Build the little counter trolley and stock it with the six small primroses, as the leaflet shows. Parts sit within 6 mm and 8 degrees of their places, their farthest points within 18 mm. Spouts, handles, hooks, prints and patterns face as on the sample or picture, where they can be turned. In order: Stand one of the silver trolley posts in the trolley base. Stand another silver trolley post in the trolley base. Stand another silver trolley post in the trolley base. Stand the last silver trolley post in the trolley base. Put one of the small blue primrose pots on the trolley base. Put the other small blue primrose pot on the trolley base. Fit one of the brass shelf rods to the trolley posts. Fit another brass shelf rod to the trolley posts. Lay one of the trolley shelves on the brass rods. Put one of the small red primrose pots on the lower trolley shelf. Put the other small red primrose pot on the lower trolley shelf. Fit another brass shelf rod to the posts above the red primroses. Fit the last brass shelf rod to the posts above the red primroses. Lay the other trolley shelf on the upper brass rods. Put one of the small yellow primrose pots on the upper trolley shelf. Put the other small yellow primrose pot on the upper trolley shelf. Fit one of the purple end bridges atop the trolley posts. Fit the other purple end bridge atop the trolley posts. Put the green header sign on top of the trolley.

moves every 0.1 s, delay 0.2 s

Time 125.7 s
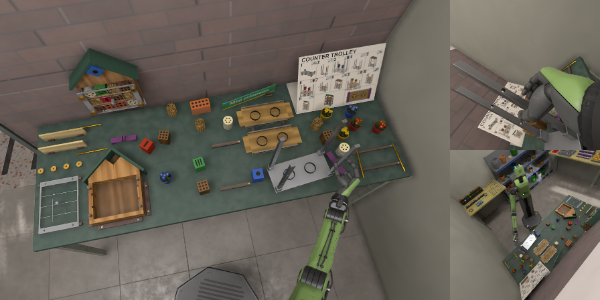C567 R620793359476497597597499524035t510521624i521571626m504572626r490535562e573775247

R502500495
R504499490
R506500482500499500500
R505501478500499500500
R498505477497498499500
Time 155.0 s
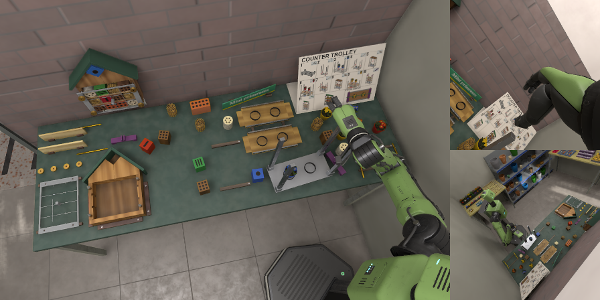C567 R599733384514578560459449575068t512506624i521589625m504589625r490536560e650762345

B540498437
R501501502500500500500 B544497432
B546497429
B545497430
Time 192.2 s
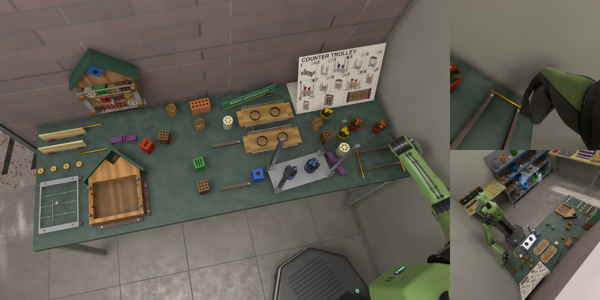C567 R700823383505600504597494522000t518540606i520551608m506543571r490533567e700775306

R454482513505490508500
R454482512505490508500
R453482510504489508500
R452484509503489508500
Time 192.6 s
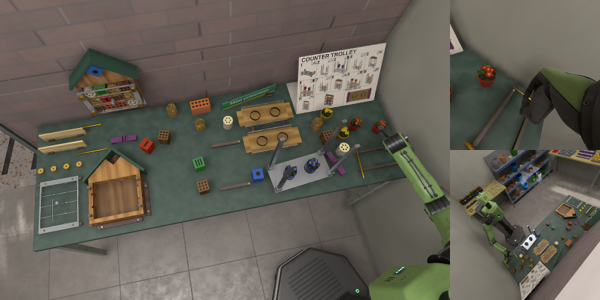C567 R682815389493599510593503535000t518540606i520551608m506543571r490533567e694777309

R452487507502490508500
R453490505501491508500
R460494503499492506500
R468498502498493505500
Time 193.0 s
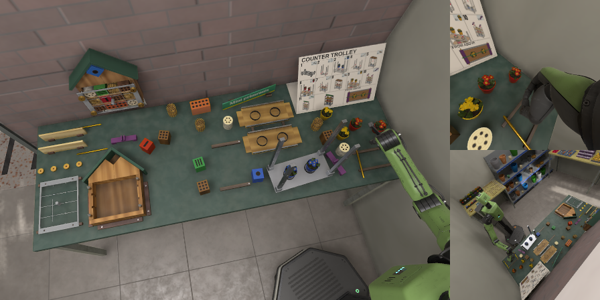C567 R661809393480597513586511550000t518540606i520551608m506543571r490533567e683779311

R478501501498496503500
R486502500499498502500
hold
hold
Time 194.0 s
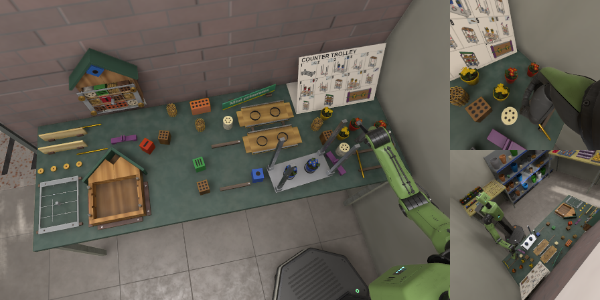C567 R648808393472596508580519557000t518540606i520551608m506543571r490533567e676780312

R524516498504503498500
R533520497505504497500
R540520497506504496500
R544519497507504496500
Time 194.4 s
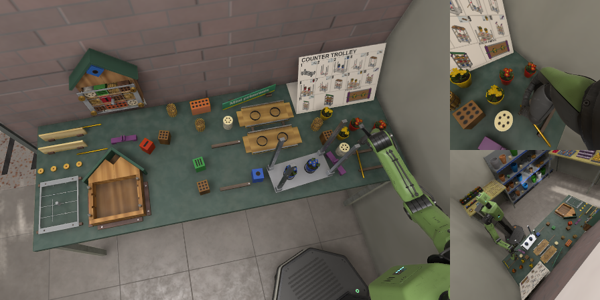C567 R656814393475596514583514555000t518540606i520551608m506543571r490533567e685781308

R545516498507505496500
R544511499507505496500
R542507499506504496500
R536504500505503496500
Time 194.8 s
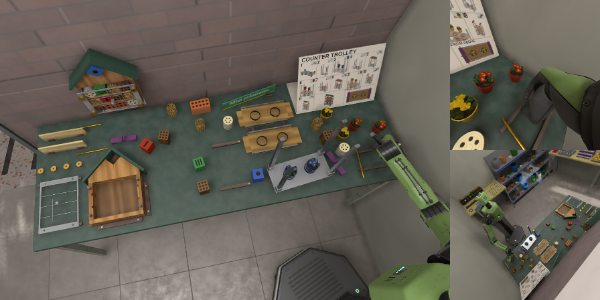C567 R673821392481596523586505551000t518540606i520551608m506543571r490533567e696780303

R528501500504503497500
R519500501503502498500
R512499501
hold
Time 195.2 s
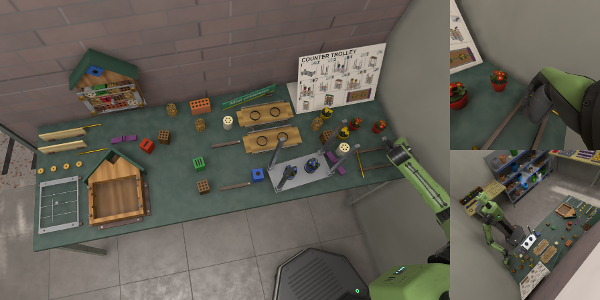C567 R689823392488594532589496546000t518540606i520551608m506543571r490533567e707775299

hold
hold
R500497500500500500500
R500491500e500491500
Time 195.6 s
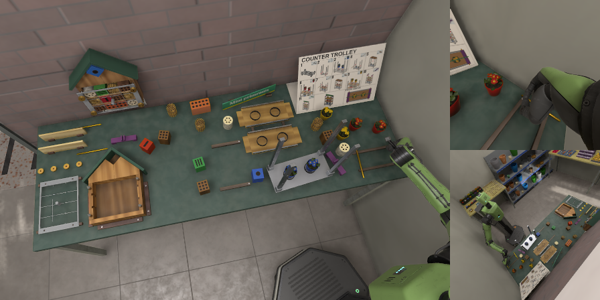C567 R691823392489594532589495546000t518540606i520551608m506543571r490533567e708774299

R500482499e500482500
R500476499e500477500
R500475499e500477500
R500477500e500478500
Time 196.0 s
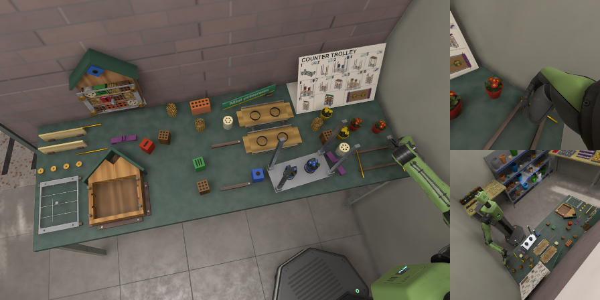C567 R691817392489594533589495545000t518540606i520551608m506543571r490533567e708768299

R500483500e499481500
R500492500
hold
hold
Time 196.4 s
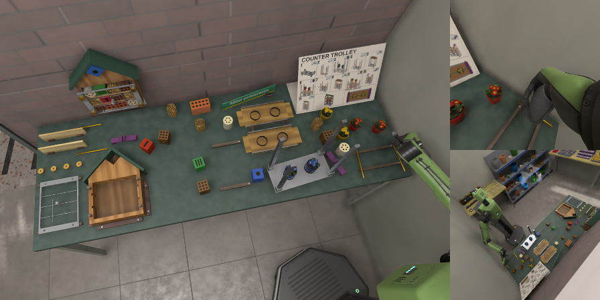C567 R691809392489594532589495546000t518540606i520551608m506543571r490533567e708760299

hold
hold
R500499500 B500500504
B500500517
B500500536
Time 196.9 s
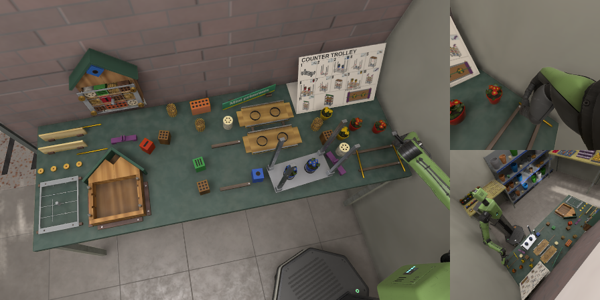C567 R691809392489594532589495546000t518540606i520551608m506543571r490533567e708760299

R498500501 B500500551
B500500557
R498499500 B500500553
B500500541
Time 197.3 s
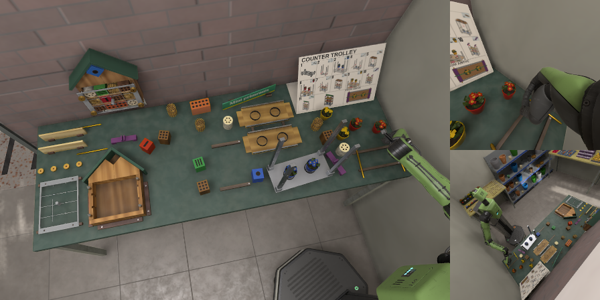C567 R676809397486594531584495553000t518540606i520551608m506543571r490533567e701761305

B500500522
R502500500
hold
R501501499
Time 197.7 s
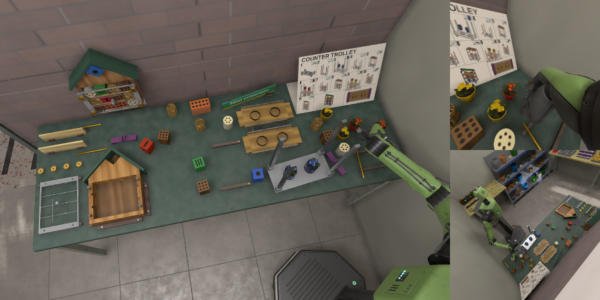C567 R654809400482594529577495564000t518540606i520551608m506543571r490533567e691760313

R500500499
hold
hold
R500500500t500501500i500500499m500500502r500503500
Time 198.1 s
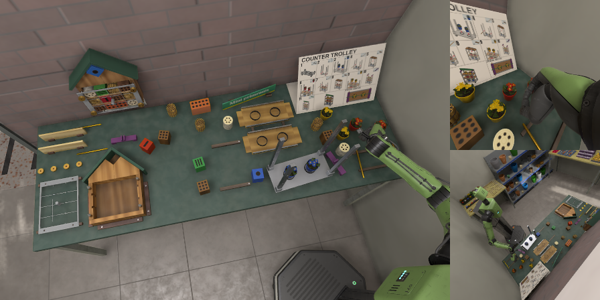C567 R655809400482594529577495563000t518540606i520551608m506543571r490533567e691760312

R502501499499501500500t500492500i498511500r500507499
R505504497498503499500t500490501i498513500m500500502
R510508494496507498500
R514512492494510497500t500496500m500501501
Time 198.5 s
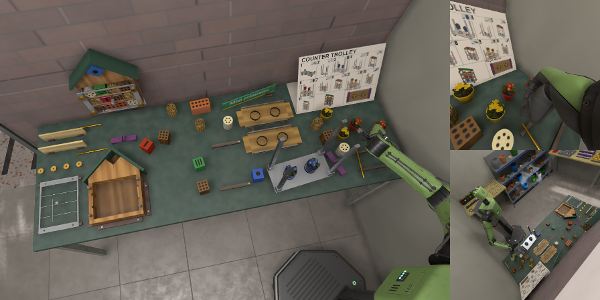C567 R656810399484594529579495562002t518534606i518560608m506543573r490539566e691761312

R516515489492512496500
R516517485491514496500
R514517482490515496500
R511515480490515496500
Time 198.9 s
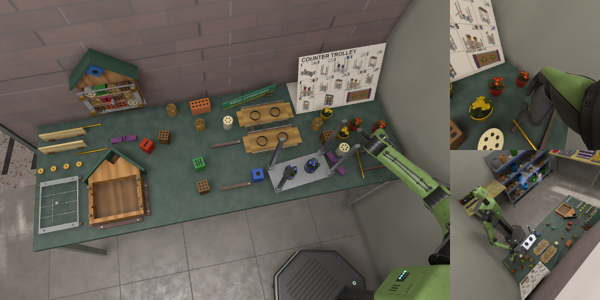C567 R663817394492598520588497548009t517530606i518564608m506544574r490540566e688762312

R506514478490515497500
R503512477490515497500
R500510475490514497500
R497508475490513497500
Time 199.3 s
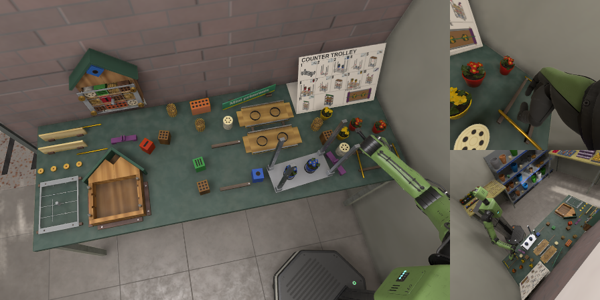C567 R666823385500600506596498527009t517530606i518564608m506544574r490540566e681765312

R495506478491511497500
R494503483493509498500
R496502487495506498500
R497501492497503499500
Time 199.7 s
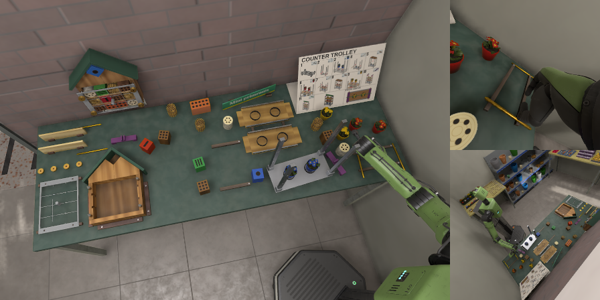C567 R664826375503600493599497511009t517530606i518564608m506544574r490540566e675767312

R499501496498502500500
hold
R500500500500500500500
hold
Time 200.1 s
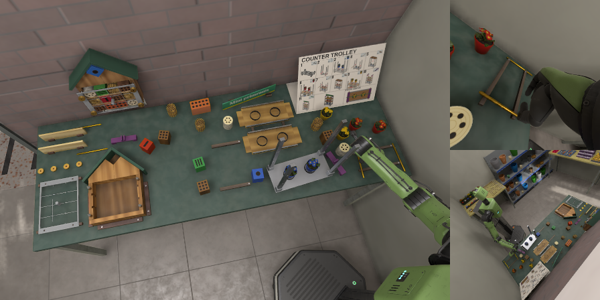C567 R663826372504599490600497508009t517530606i518564608m506544574r490540566e674768312

hold
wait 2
R499504500
R498509500500500501500
R495517501499501503500
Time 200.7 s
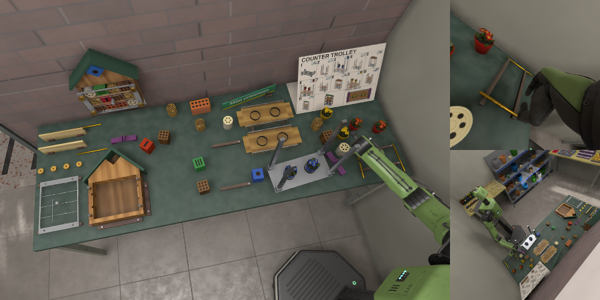C567 R663827373504599490600497508009t517530606i518564608m506544574r490540566e674768312

R494523501499501503500
R495522501500501503500
R497519501500500503500
R498516501500500502500
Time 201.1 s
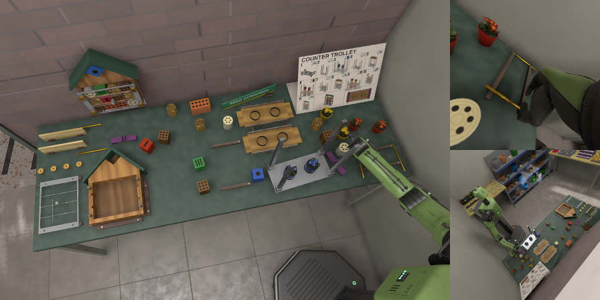C567 R661835373500599489600501507009t517530606i518564608m506544574r490540566e670769312

R499514500500500502500
R499511500
R499508500500500501500
R500504500
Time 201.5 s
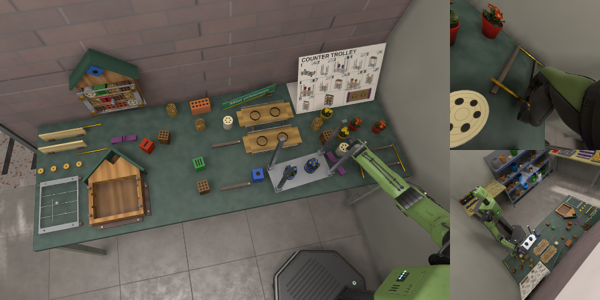C567 R661841373497599489600504507009t517530606i518564608m506544574r490540566e667769313

hold
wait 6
Rt500505500i501495500
hold
Ri501495500
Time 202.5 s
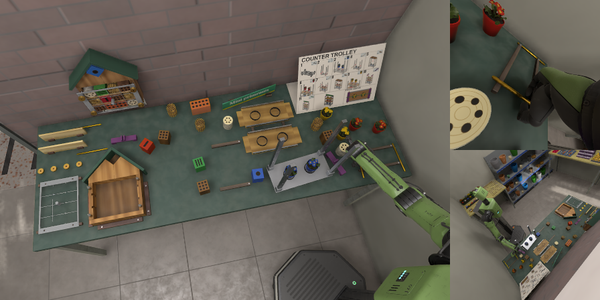C567 R661842373496599489600504507009t517530606i518564608m506544574r490540566e667769313

Ri500495500
Rt500501500i500495500
Rt500501500i500495500
Rt500502500i501494499
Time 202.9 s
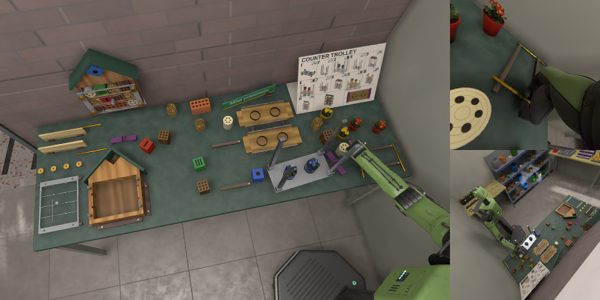C567 R661842373496599489600504507000t517535606i518557608m506544574r490540566e667769313

Rt501502498i501496497
Rt501511493i502489492m500500497r500501498
Rt503519487i504484487r500500497
Rt503520487i503483487m500500497r500500497
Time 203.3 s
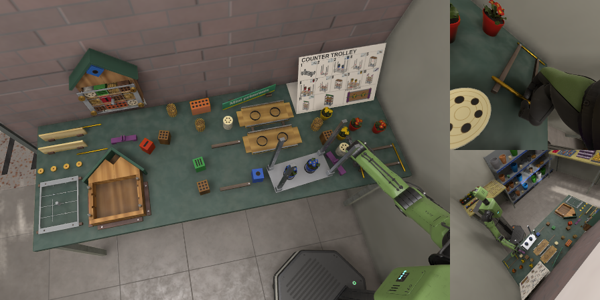C567 R661842373496599489600504506000t518535606i519554608m506544574r490540566e667769313

Rt503520488i502482487m500500497r500500497
Rt504519489m500500497r500500497
Rm500500497r500500497
Ri504481486m500500497r500500497
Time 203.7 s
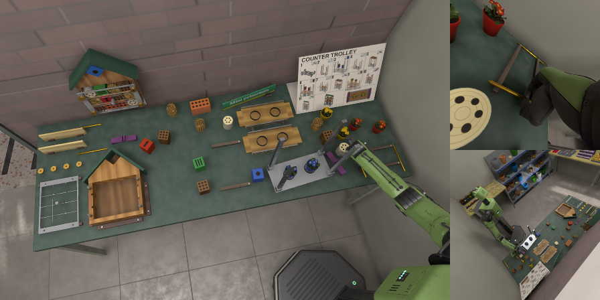C567 R661842373496599489600504507000t517538604i519553607m506544570r490540562e667769313

Rr500496501
hold
hold
Rr500499501
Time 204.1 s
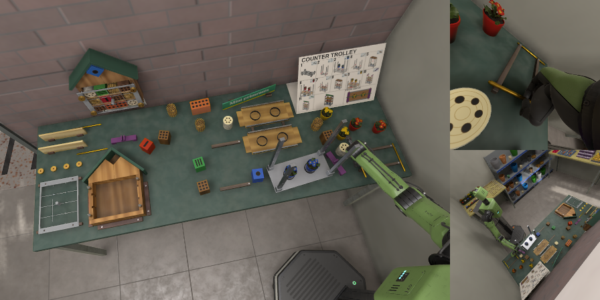C567 R661842373496599489600504507000t517538605i519553607m506544566r490538560e667769313

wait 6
R500495500500500499500
R501489500
R501482499500500498500
R502478499500500497500
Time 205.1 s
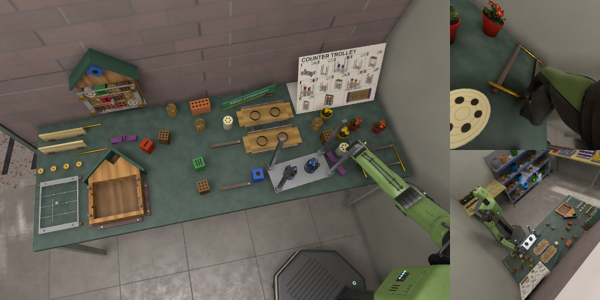C567 R661840373497599489600503507000t517538605i519553607m506544566r490536562e668769313

R504473499501499496500
R505472499501499496500
R504478498
R503486499500500498500
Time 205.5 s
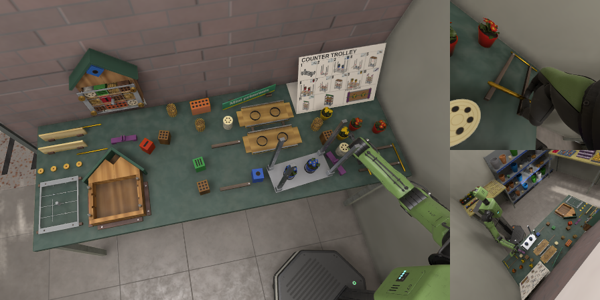C567 R662829373502599490600499508000t517538605i519553607m506544566r490536562e672768312

R501493499
hold
hold
hold
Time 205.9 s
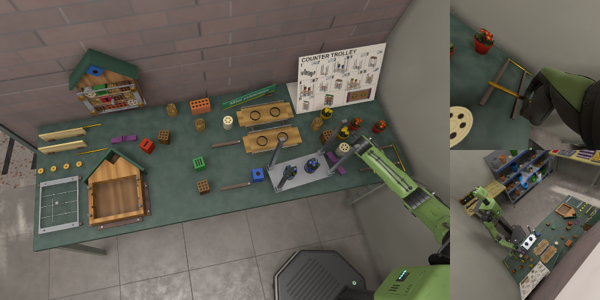C567 R663826372504599490600497508000t517538605i519553607m506544566r490536562e674768312

R500500500
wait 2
R503498502499499499500
R506497505497497499500
R510494510495494498500
R515490515492492498500
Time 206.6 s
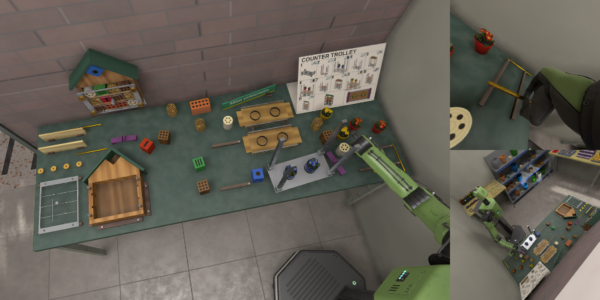C567 R664825373505599489600496509000t517538605i519553607m506544566r490536562e674768313

R519485519490490497500
R520482521488489497500
R521479521487488498500
R520477520487488499500
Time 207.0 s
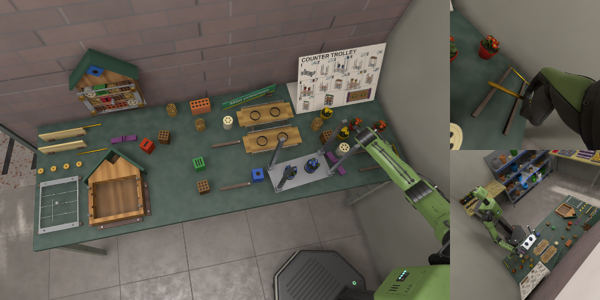C567 R672820380511596475597495524000t517538605i519553607m506544566r490536562e674762320

R519475519486488500500
R518473518486489500500
R517472517487489501500
R515471515487489502500
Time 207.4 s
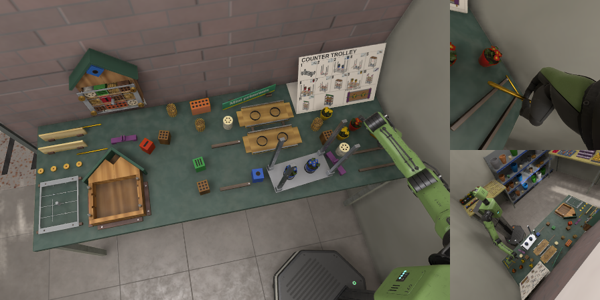C567 R681809388517589458591502541000t517538605i519553607m506544566r490536562e675754328

R513470514486489503500
R512469513486489505500
R510468512487489505500
R509468511488489506500
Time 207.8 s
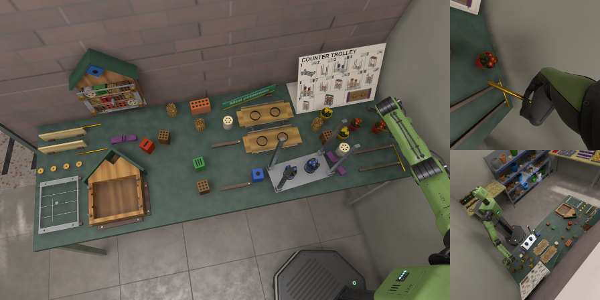C567 R687796393520580444583517553000t517538605i519553607m506544566r490536562e674745335

R507468509488489507500
R505467508489489508500
R503468507489489509500
R502470506490489509500
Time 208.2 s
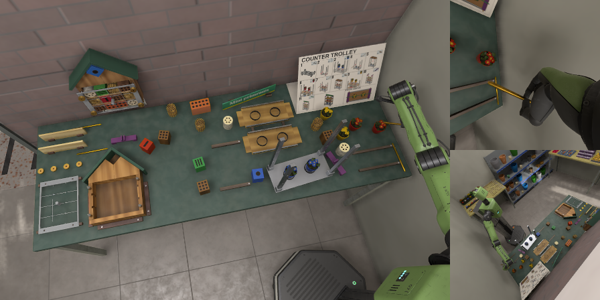C567 R691782397522572434571535561000t517538605i519553607m506544566r490536562e673736341

R500475504493490508500
R500480503495492506500e499487506
R500486502496495504500
R500491501498497503500
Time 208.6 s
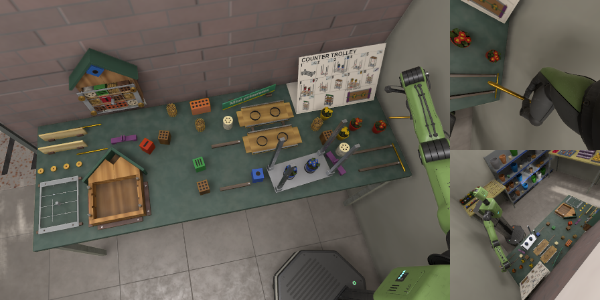C567 R691771399523566429557550565000t517538605i519553607m506544566r490536562e673729345

hold
hold
hold
hold
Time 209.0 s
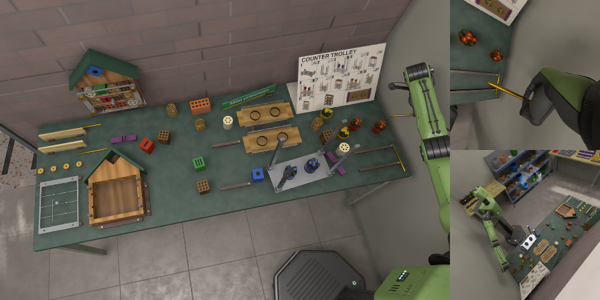C567 R691769400524565428554553566000t517538605i519553607m506544566r490536562e672727346

hold
B501500503
B503500510
B506500518
B509500525
R497499500 B511500531
